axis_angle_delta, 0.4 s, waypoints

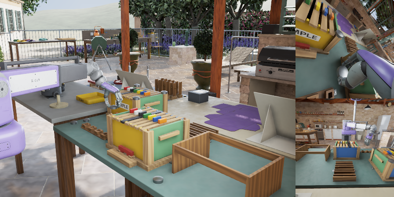R 730 251 949, -7 -8 -99, 79 -61 -1, 35, tips 13 25 123, 22 74 124, 3 76 125, -13 83 120, -28 85 106. Base. Camera -146 -1085 1398, 62 74 -25, 76 -65 0

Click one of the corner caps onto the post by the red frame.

position: 7.9 -11.6 5.4; rotation: -0.02 -0.03 1.00 5.5; gripper: 2.0; thumb: 0.2 1.7 -0.4; index: -0.1 -0.7 0.0; middle: 0.0 -0.6 -0.1; ring: 0.0 0.1 0.0; little: 0.0 -0.1 0.0
base: 0.0 0.0 0.0
